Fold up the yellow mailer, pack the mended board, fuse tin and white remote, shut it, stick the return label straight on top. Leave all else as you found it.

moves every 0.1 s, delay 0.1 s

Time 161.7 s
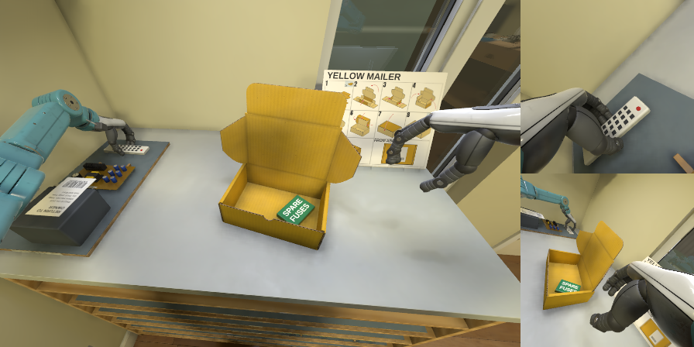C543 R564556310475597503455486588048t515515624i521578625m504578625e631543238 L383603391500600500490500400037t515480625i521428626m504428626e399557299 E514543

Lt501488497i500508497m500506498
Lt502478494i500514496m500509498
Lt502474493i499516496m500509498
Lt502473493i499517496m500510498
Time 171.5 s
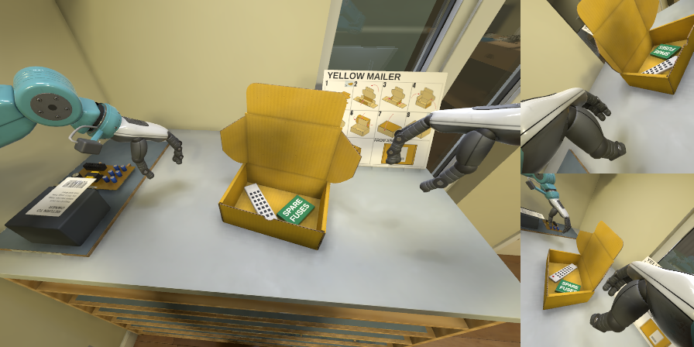C543 R564556310475597503455486588048t515515624i521578625m504578625e631543238 L441579339500600500438500422057t515489625i521417626m504417626e375544272 E514543

L447502516500485500500t500503500
L447503516500485501500t500504500i500496500m500496500
L447503516500485501500t500504500i500497500m500497500
L446502516500485500500t500504500i500496500m500496500
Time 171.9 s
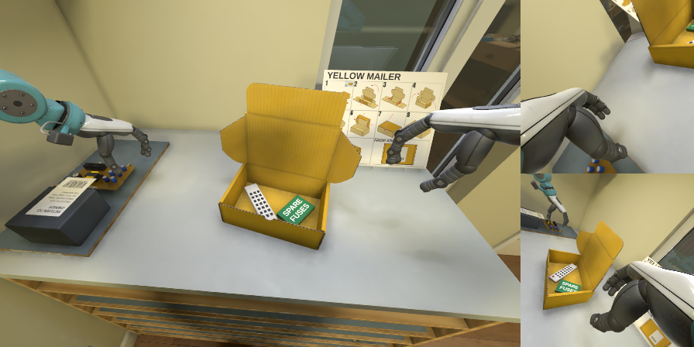C543 R564556310475597503455486588048t515515624i521578625m504578625e631543238 L418580346500600500457500410065t515493625i521413626m504413626e371540263 E514543

L446502515500485500500t500504500i500496500m500496500
L447503515500485501500t500504500i500496500m500496500
L447503516500485501500t500504500i500496500m500496500
L449505516500486501500t500504500
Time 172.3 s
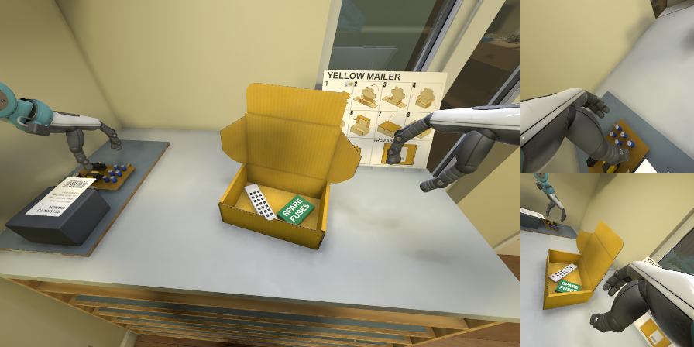C543 R564556310475597503455486588048t515515624i521578625m504578625e631543238 L395581352500600499478500403074t515498625i521408626m504408626e371538260 E514543

L455509514501487500500i500498500m500497500
L470516509501491501500
L485519504500496501500
L495512502
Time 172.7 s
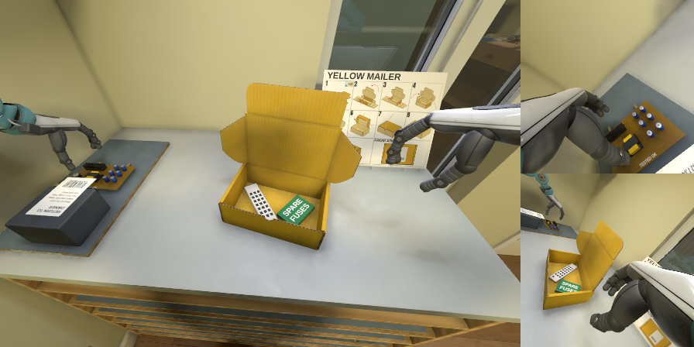C543 R564556310475597503455486588048t515515624i521578625m504578625e631543238 L378586357500600500493500400081t515501625i521406626m504405626e371539261 E514543

hold
hold
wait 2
L500508500
L500516500
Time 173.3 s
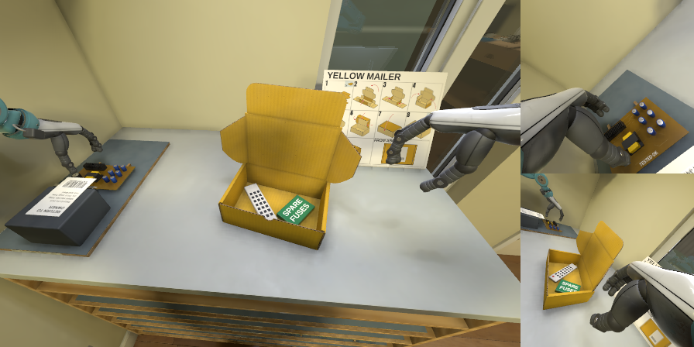C543 R564556310475597503455486588048t515515624i521578625m504578625e631543238 L378588357500600500493500400081t515501625i521406626m504405626e371540262 E514543

L500520500
L500520500
L500520500
L500518501
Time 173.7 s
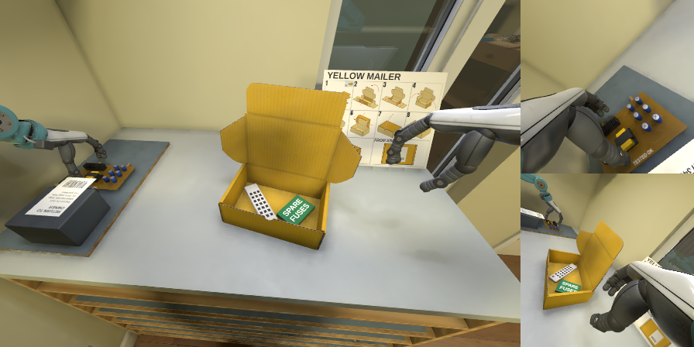C543 R564556310475597503455486588048t515515624i521578625m504578625e631543238 L378596357500600500493500400081t515501625i521406626m504405626e371540262 E514543

L500511500
L500504500
hold
Lt500499500i500501500m500502500
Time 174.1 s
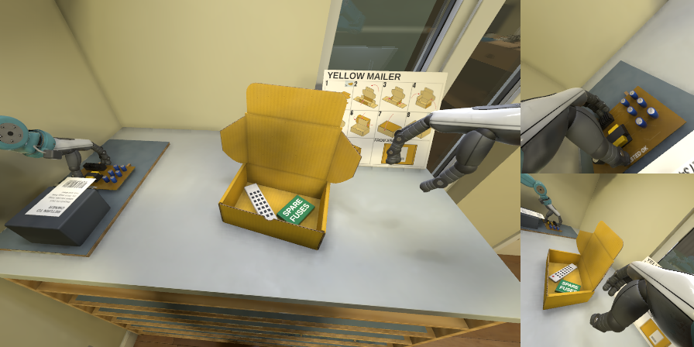C543 R564556310475597503455486588048t515515624i521578625m504578625e631543238 L378601358500600500493500400081t515501625i521406626m504405626e371541263 E514543

Lt500493500i500507500m500508500
Lt500490500i500510500m500511500
Lt500490500i500510500m500511500
Lt500490500i500510500m500499500
Lt500493500i500502500m500503499
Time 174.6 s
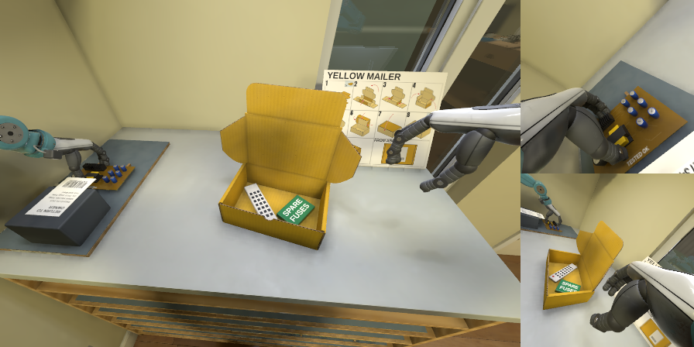C543 R564556310475597503455486588048t515515624i521578625m504578625e631543238 L378601358500600500493500400067t515495625i521415626m504412626e371541263 E514543

Lt501483499i500506499m501507498
Lt501475498i500512499m501512498
L500499500i500513499m500509499
L500493500t501474496i499520498m500511499
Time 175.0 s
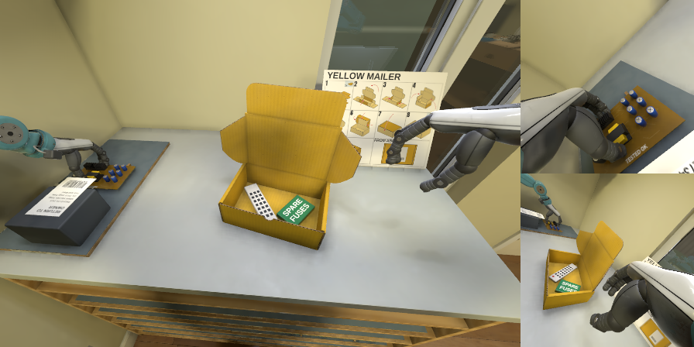C543 R564556310475597503455486588048t515515624i521578625m504578625e631543238 L378601358500600500493500400060t515491625i521416625m504415625e371541263 E514543

L500485500
L500479500t502475496
L500476500t502474496
L500478500
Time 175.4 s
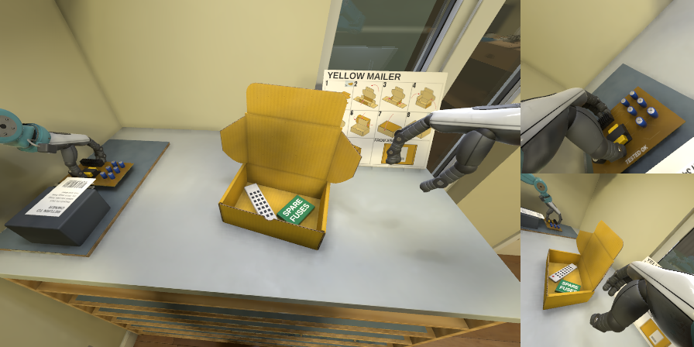C543 R564556310475597503455486588048t515515624i521578625m504578625e631543238 L378596357500600500493500400059t515491625i521417626m504416625e371540262 E514543

L500482500
L500489500
hold
hold
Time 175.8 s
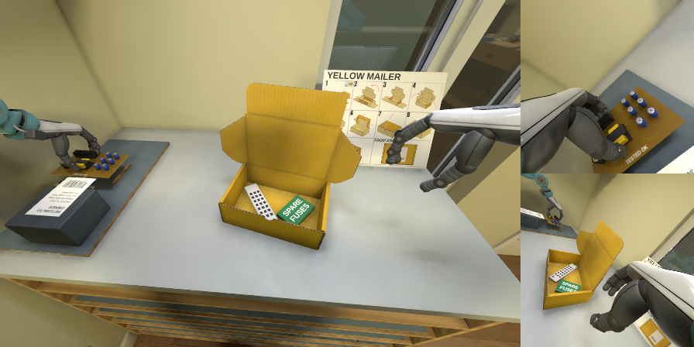C543 R564556310475597503455486588048t515515624i521578625m504578625e631543238 L378588357500600500493500400059t515491625i521417626m504417625e371540262 E514543

hold
hold
L501488500
L504476499
L519473494500503500500
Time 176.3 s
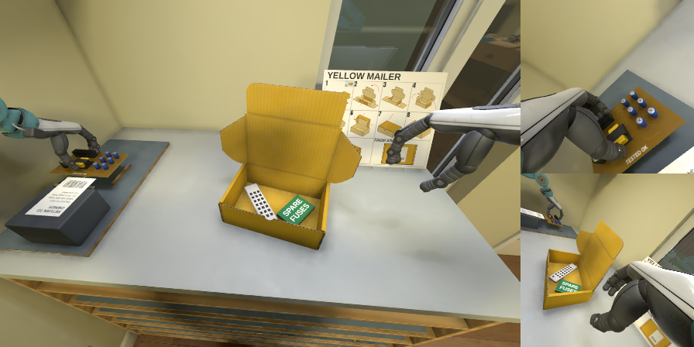C543 R564556310475597503455486588048t515515624i521578625m504578625e631543238 L378587357500600500493500400059t515491625i521417626m504417625e371540262 E514543

L536480489500505500500
L547488486500506500500
L551495484500507500500
L552499483500507499500
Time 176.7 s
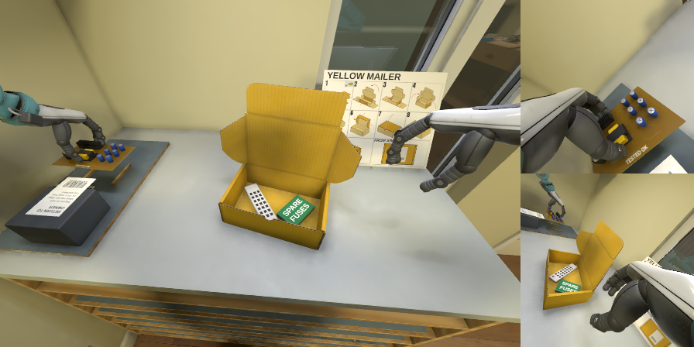C543 R564556310475597503455486588048t515515624i521578625m504578625e631543238 L391578354500600500487500401059t515491625i521417626m504417625e371538260 E514543

L552500484500507499500
L552500484500507499500
L552500484499507500500
L552499484499507500500
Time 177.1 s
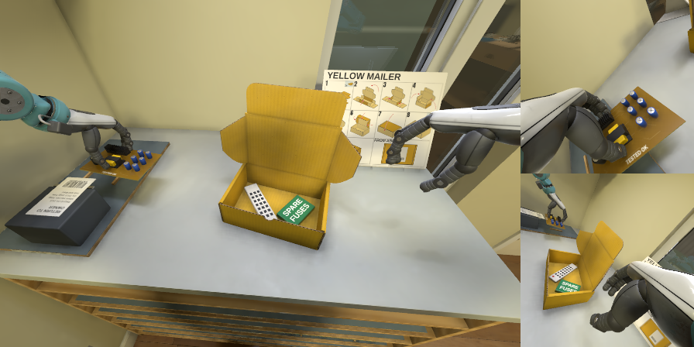C543 R564556310475597503455486588048t515515624i521578625m504578625e631543238 L413578347500600501477501403059t515491625i521417626m504417625e371538261 E514543

L553499484500508499500
L552499484500507499500
L552500484500507500500
L552499485500507500500e516514532
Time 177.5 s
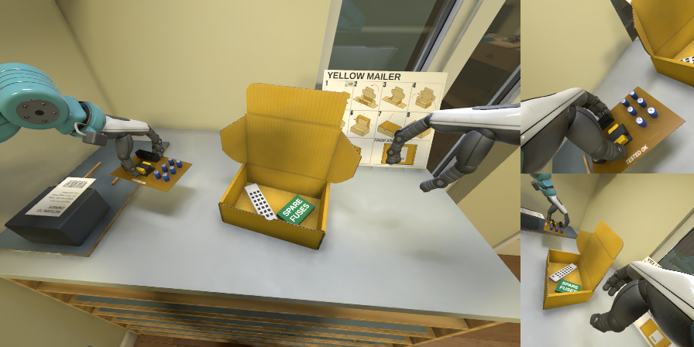C543 R564556310475597503455486588048t515515624i521578625m504578625e631543238 L435578340500600500467500405059t515491625i521417626m504417625e374543269 E514543

L552499485499507499500
L553499485499506499500
L553500486500505500500
L553500488
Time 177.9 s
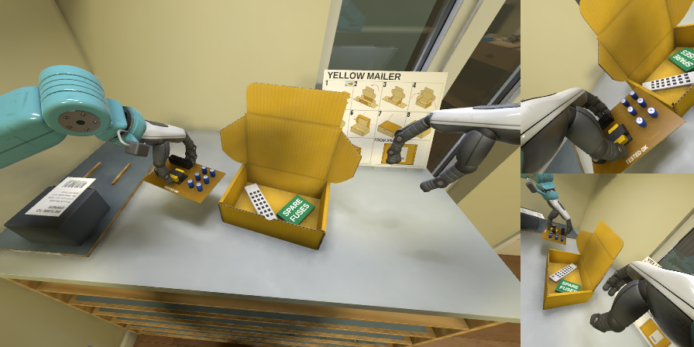C543 R564556310475597503455486588048t515515624i521578625m504578625e631543238 L458578334500600500458500409059t515491625i521417626m504417625e382549284 E514543

L554499490
L554499492500498499500
L554499495500496499500
L554500497500496500500e557501530
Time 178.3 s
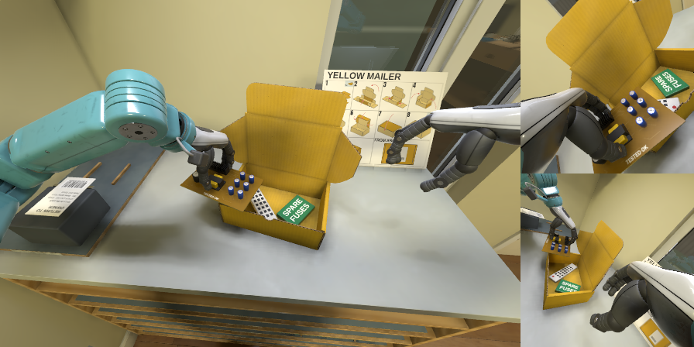C543 R564556310475597503455486588048t515515624i521578625m504578625e631543238 L481578330500600500457500410059t515491625i521417626m504417625e401555302 E514543

L552501499500496500500e555498523
L546507503
L539515506
L524529505
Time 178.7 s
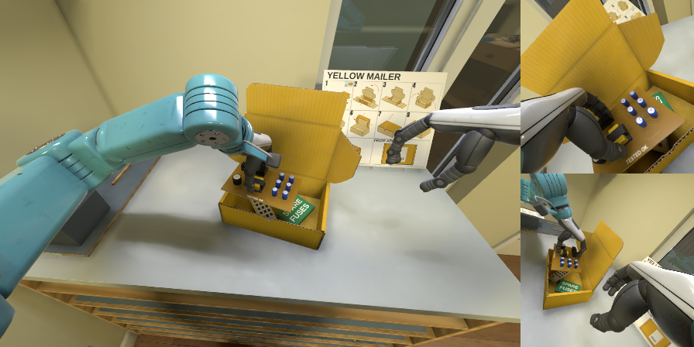C543 R564556310475597503455486588048t515515624i521578625m504578625e631543238 L502579330500600500463500407059t515491625i521417626m504417625e424556312 E514543

L509538502
L501538500
L499532500
L499525500
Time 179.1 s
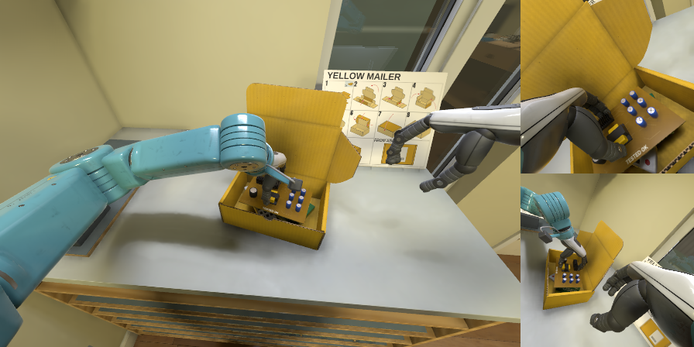C543 R564556310475597503455486588048t515515624i521578625m504578625e631543238 L509593331500600500462500407059t515491625i521417626m504417625e429564311 E514543

L499518500
L500509500e499501499
hold
hold
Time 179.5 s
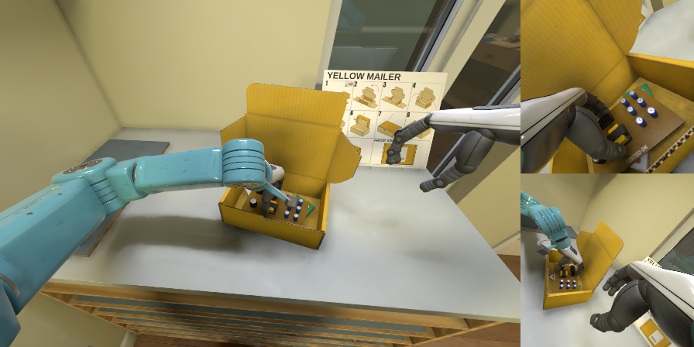C543 R564556310475597503455486588048t515515624i521578625m504578625e631543238 L509601331500600500462500407059t515491625i521417626m504417625e427567310 E514543

L500500500
L500501500t501479498i500514499m500507499
Lt500493500i500505500m500502500
Lt500501500i500499500m500499500
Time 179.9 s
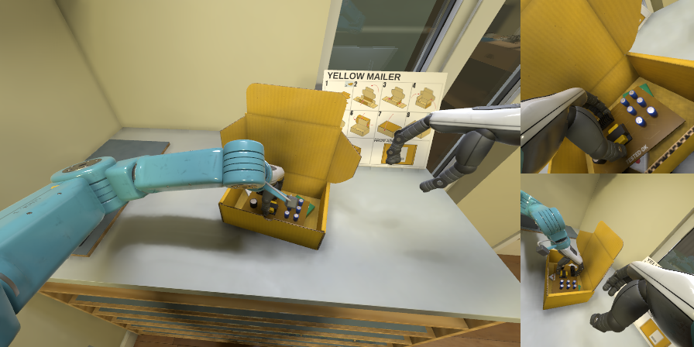C543 R564556310475597503455486588048t515515624i521578625m504578625e631543238 L509602331501600500462500407059t515491625i521417626m504417625e427567310 E514543

Lt500501500i500499500m500499500
Lt500502500i500498500m500498500
Lt500502500i500498500m500498500
Lt500504500i500495500m500495500
hold
L500498500t500502500
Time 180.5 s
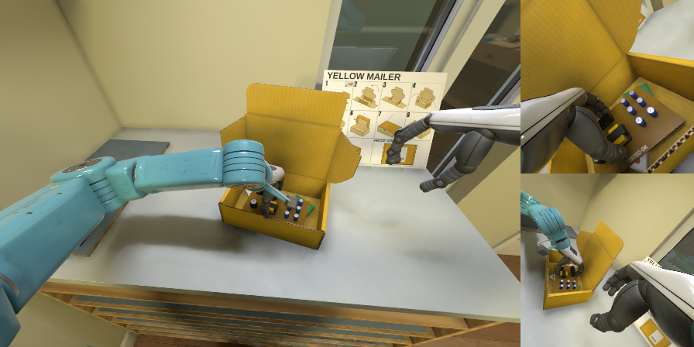C543 R564556310475597503455486588048t515515624i521578625m504578625e631543238 L509602331501600500462500407067t515495625i521413626m504413625e427567310 E514543

L500491500
L500480499
L499467497
L498458496
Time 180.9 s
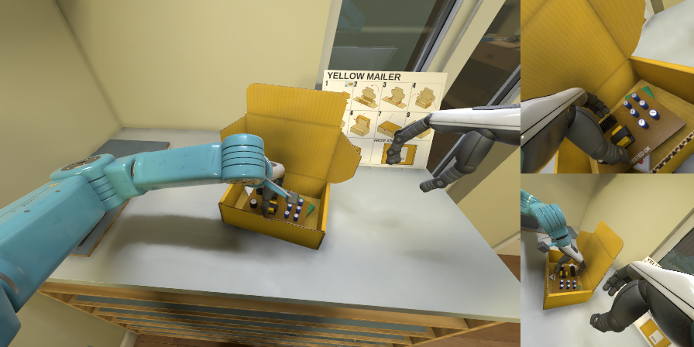C543 R564556310475597503455486588048t515515624i521578625m504578625e631543238 L509597331501600500462500407072t515497625i521410626m504410625e427565311 E514543

L498461496
L499470496
L500483498
hold
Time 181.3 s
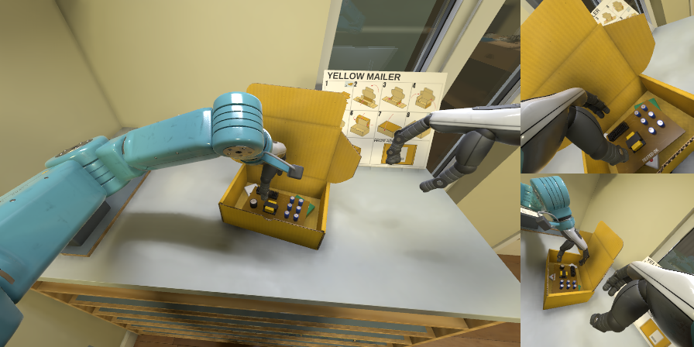C543 R564556310475597503455486588048t515515624i521578625m504578625e631543238 L508582329501600500462501407072t515497625i521410626m504410625e430558313 E514543

hold
hold
B495499499
B482498496
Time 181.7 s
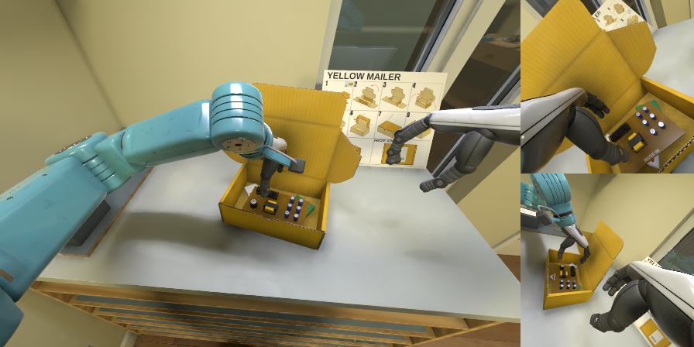C543 R564556310475597503455486588048t515515624i521578625m504578625e631543238 L508580329501600500462500407072t515497625i521410626m504410625e430557313 E514543

B468496493
B459494491
B459494491
B469496493
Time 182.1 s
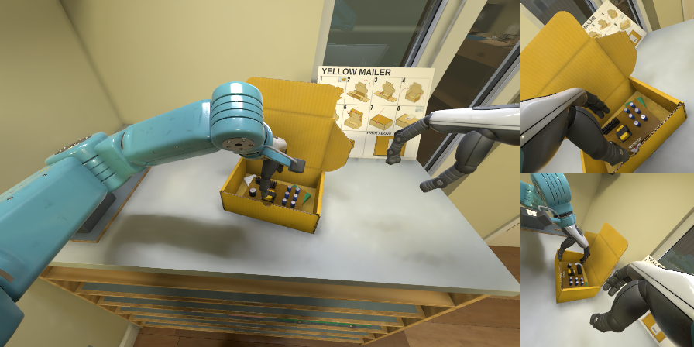C543 R564556310475597503455486588048t515515624i521578625m504578625e631543238 L508580329501600500462500407072t515497625i521410626m504410625e430558313 E514543

B486498497
hold
hold
hold
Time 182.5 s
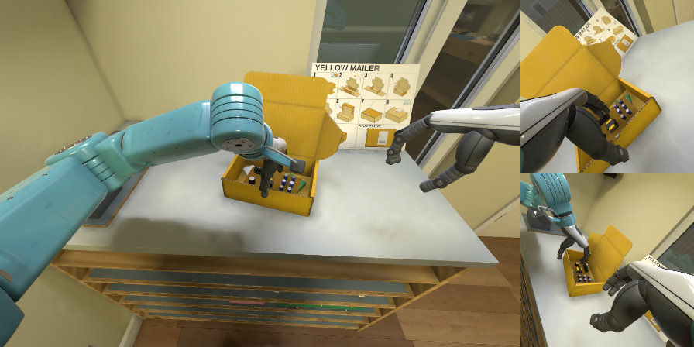C543 R564556310475597503455486588048t515515624i521578625m504578625e631543238 L508580329501600500462500407072t515497625i521410626m504410625e430558313 E514543

hold
hold
hold
hold
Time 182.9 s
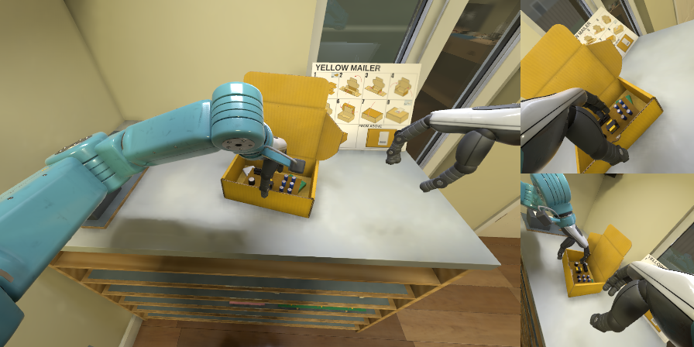C543 R564556310475597503455486588048t515515624i521578625m504578625e631543238 L508580329501600500462500407072t515497625i521410626m504410625e430557313 E514543

hold
R501502511499505501500t500502500i500499500 L489497506499501498500i500499500
R501504524498510503500t501508500i500496500m500498500 L477494514499503496500t500495500i500502500m500502500
R500505534497513504500t500505500i500495500m500496500 L464490521498504494500t500499500i500501500
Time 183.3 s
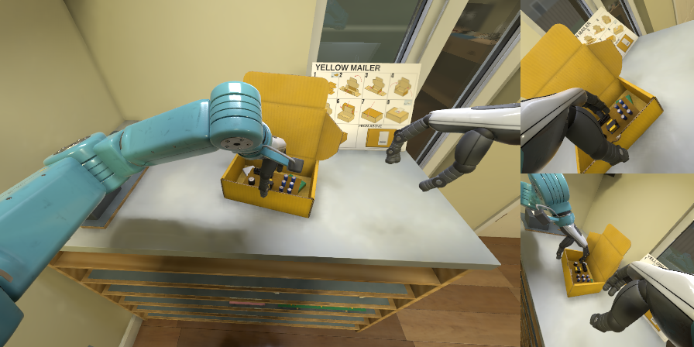C543 R564556312475597503457486589048t515515624i521578625m504578625e631543239 L507580330501600500462500408072t515497625i521410626m504410625e428558313 E514543

R501506539496515504500t500507500m500497500 L456488525498505492500t500497500i500503500m500505500
R502506541496516505500t499500500i500499500 L452487527497506491500t500497500i500503500m500505500
R502506541497517505500t500503500i500496500m500495500 L450487526497506491500m500505500
R502507541497517504500t500503500 L449487523497506490500t500497500i500503500m500504500
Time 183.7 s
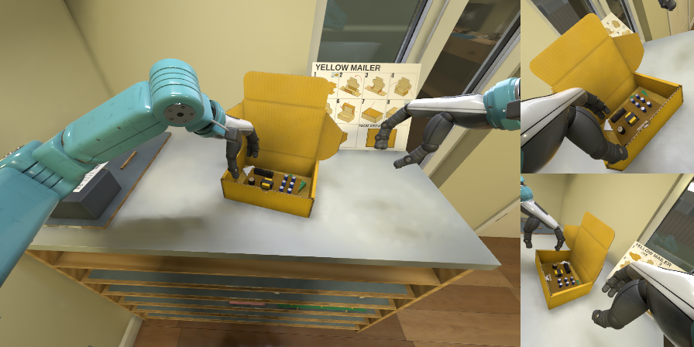C543 R565559327469595503478490597037t515522624i521573625m504574625e626544249 L490575340512599496455502411065t515494625i521412626m504414625e407557305 E514543

R501506541497516504500i500496500 L448488520497506490500t500497500i500503500m500505500
R496506540497516504500t500504500i500496500m500495500e481497525 L448488520497507490500t500497500i500503500m500505500
R491505538497514504500t500504500i500496500e479495525 L452488522497508489500t500494500i500506500m500505500
R483503528498509503500i500496500m500496500 L469488533497508488500t500497500i500504500m500505500
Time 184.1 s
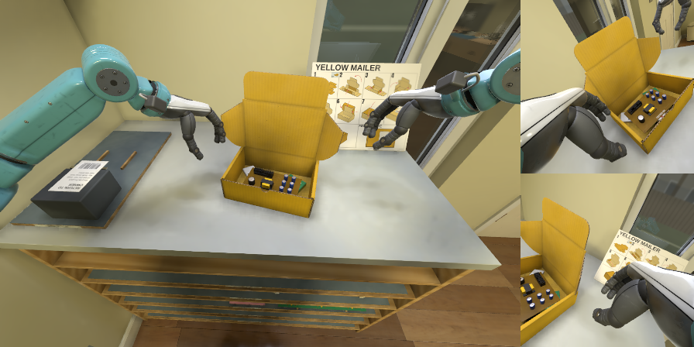C543 R564561345464593506502495600029t515525624i521569625m504569625e619544260 L468570349526596490447505415057t515490625i521416626m504420625e391555293 E514543

R479501517t500505499m500499500 L488488544497508488500t500495500i500506500m500505500
R486500508t501514497i500492498m500496499 L506489550497507490500t500496500i500505500m500504500
Rt500501500i500499500m500499500 L517491550497506491500t500494500i500505500m500505500
Rt500506499i500495499m500497499 L526492546498506492500i500506500
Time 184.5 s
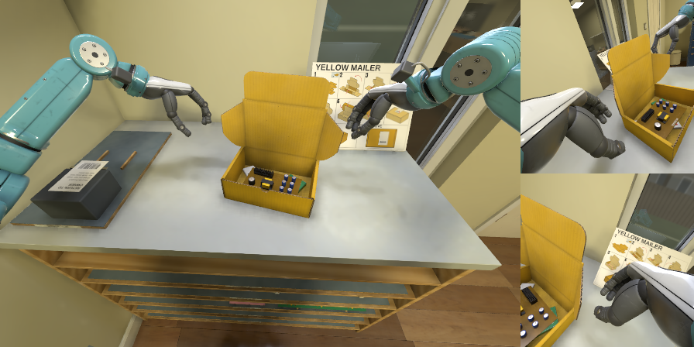C543 R557562353462592506510497599019t515531623i521564625m504566625e612543267 L461564365541590482439512421046t515485625i521422626m504426625e398556298 E514543

Rt499493502i500504502m500501501 L530494539498505494500t500495500i500505500
Ri500503501 L532497521499502497500t500498500i500502500
L529499504t500492499i500505499m500502500e514496506
Ri500501500 L518500498t500497500i500501500m500499500
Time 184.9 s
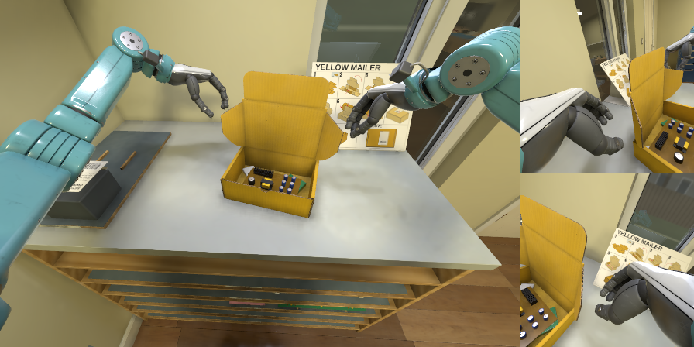C543 R557562353462592507510497599018t515531624i521564626m504564625e611543267 L473561381548584475435515425036t515480625i521428626m504429625e418551311 E514543

L506499499501500500500m500499500
Lt500501500m500499500
L500500500500500500500
R498500500 L501500499
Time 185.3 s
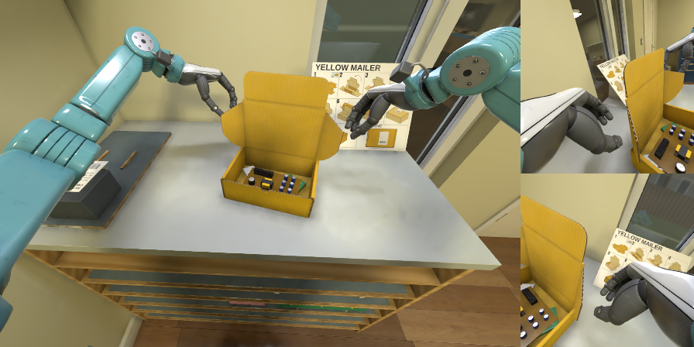C543 R557562353462592507510497599021t515529625i521565626m504565626e611543267 L478561380548584476435516426033t515477625i521429626m504429625e419551311 E514543

R490500503 L507500497
R480500506501501500500t500498500i500502500m500502500 L514501495t500501500i500499500m500499500
R476500503501506500500 L518501492500501500500
R477500499500511500500 L519500490500500500500t500502500i500498500m500498500
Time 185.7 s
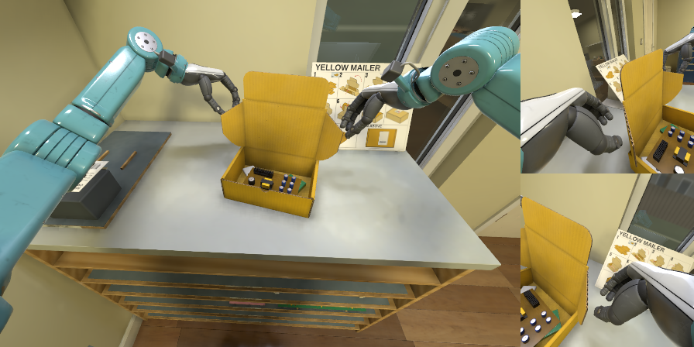C543 R553562354462592508510496599022t515528625i521565626m504565626e609543270 L481561379548584476435516425033t515477624i521429626m504429625e419552311 E514543

R481500496499515500500t501498500i500502500m500502500 L517499488500497501500t500502500
R485500496499517500500i500501500 L514500487499495501500t500501500m500499500
R489500497500517499500 L510502488500493499500m500501500
R491500498501517499500t502499500e488492508 L506503488502493497500m500501500
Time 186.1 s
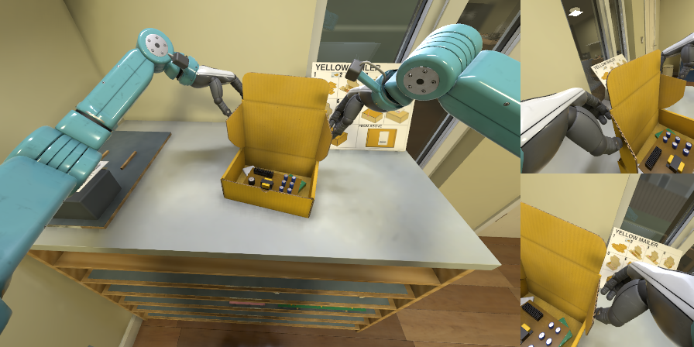C543 R545562353464592514530497595027t514526625i521568626m504568626e604541273 L488561375548585477438515423037t514479624i521427626m504427625e418554310 E514543

R491500496501517500500e489492507 L501506486505496495500t502500500
R491502494502515500500 L498508484506499494500i500501500
R492506489505509498500 L496510484506501493500t503500501
R493510484508504496500t503500500 L496509485506502493500
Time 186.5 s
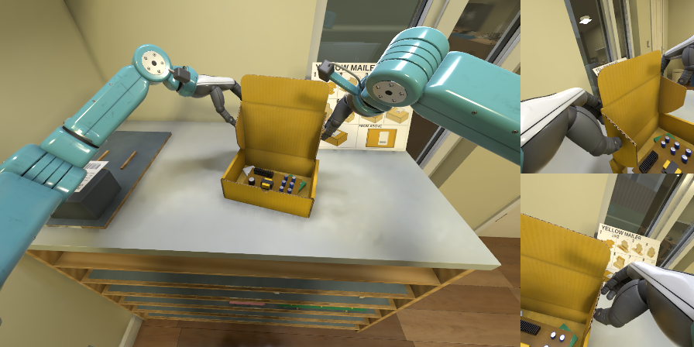C543 R542562352469592524552495585028t514525624i521568626m504568626e600539276 L489563369554583486444523420036t513478624i521427626m504428625e409560305 E514543

R494512481508501496500 L496511485506502494500t503500501
R493514481507500496500t503499500i500501500m500501500 L496513486506502495500t503500500i501502499
R494517482505499497500 L496515487505503495500
R495519484503498498500t502496500i500502500m500502500 L496517488504503495500t502501500i501501499m500499500
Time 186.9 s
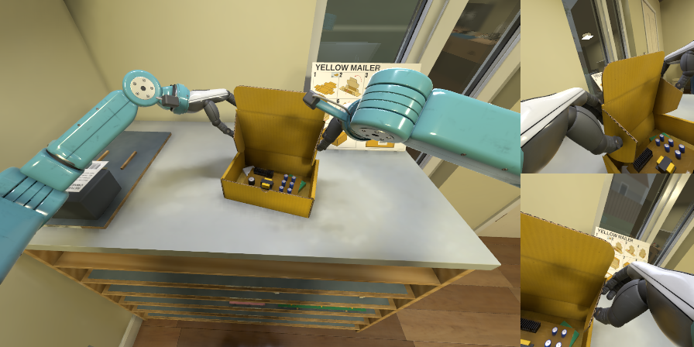C543 R539567345475590536555482582027t515526624i521568626m504568626e602542275 L487567363561579492445535425036t515478625i521427626m504428625e402567298 E514543

R497522486504495497500t502495500 L495518488504504496500
R498523487506493496500t502495500i500502500m500502500e512512491 L495518489503505497500t501503500i500499500m500498500
R499523488509493496500t501495500i500502500e512512490 L495517491502505498500
R500521491509493496500 L495516493501504500500i499500500
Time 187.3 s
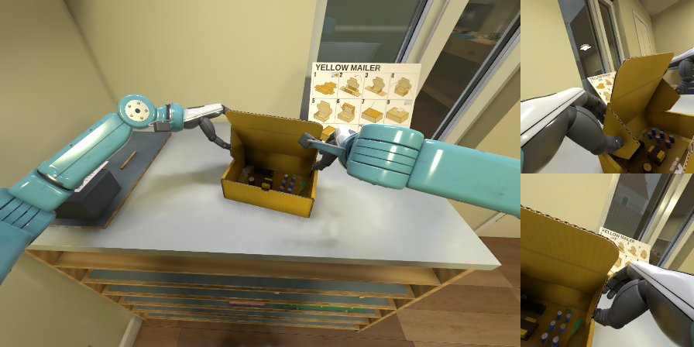C543 R538575339477588541548474584032t516523624i521570626m504570626e605547272 L485574358565576493443543430038t516479625i522426625m504427625e397572292 E514543

R500513494506496498500 Lt500502500
L499504499500501500500
R499501500500500500500t500499501 L499502500t500501499
Lt501500499i499502500e498497500
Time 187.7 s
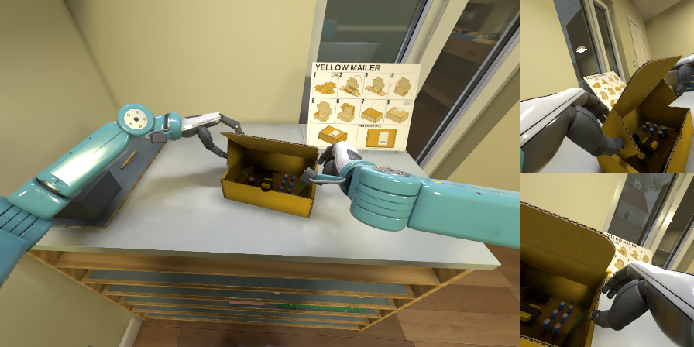C543 R538581337477585548542464583035t516521624i521571626m504571626e608551270 L484577356565575492441544433042t515482625i521425625m504425625e396574290 E514543

hold
Lt501497500m500502499
Rt500501500 Lt501492500i500504500
hold
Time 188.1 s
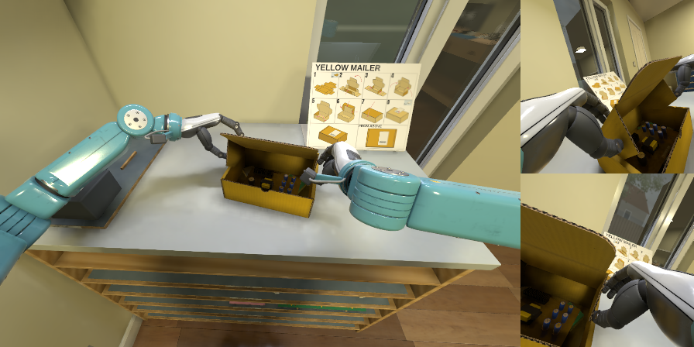C543 R538581337477585548542465583036t516520625i521571626m504571626e608551270 L484578356565575492440544433042t515482624i521425625m504425625e396573290 E514543

Lm500502500
Li500504499m500503499
R500500501t500501500
Lm500503500
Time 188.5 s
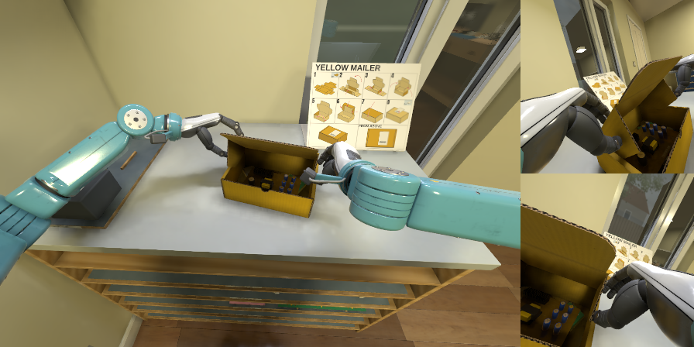C543 R538581337477585548542465583035t515521625i521571626m504571626e608551270 L484578356565575492440544433037t515477624i521425626m504426625e396573290 E514543

Rt501502500 Lt501499500i500502500m500502500
Lt501500500
R505497499 Lt500501500i500501500m500501500
R515492497 Lt500502500i500501500
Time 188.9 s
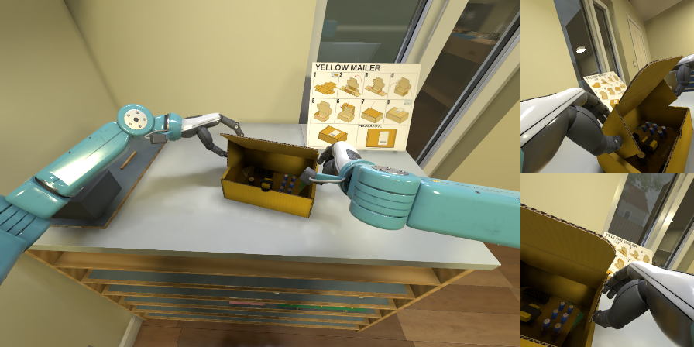C543 R538581337477585548542465584035t514522625i521571626m504571626e608551270 L484578356565575492440544433037t515477624i521426625m504426625e396573290 E514543

R519480498498497498500t501498500i500503500m500503500
R514463500495491496500e515470488
R506450503493487495500t500495500i500504500m500505500e509460492 Lm500501500
R500444504492486494500t500496500i500503500 Lt501501500
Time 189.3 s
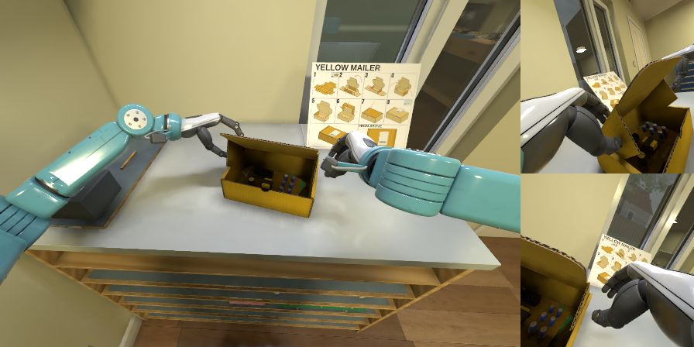C543 R544572336477587543536466587037t515521625i521574626m504573626e614545265 L484578356565575492440544433038t514479624i521425625m504426625e396573290 E514543

R490448506491485493500t500496500i500503500m500504500 Li500501500
R477458510491485493500t500495500i500504500m500504500
R464473514492486494500
R454488517493487495500t500495500i500505500m500504500
